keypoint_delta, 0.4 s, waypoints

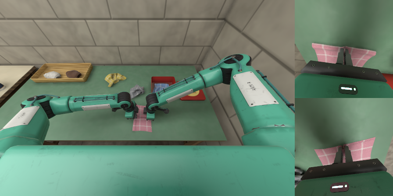R 12 647 292, -9 100 1, -4 0 -100, 9. L -85 647 300, 19 98 -1, 5 0 100, 4. Base. Head 0 54. Camera 662, 0 81 58, 100 0 0

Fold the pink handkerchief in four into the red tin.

R500502499501499510501500490 L500502499499500505499500495 B500500500
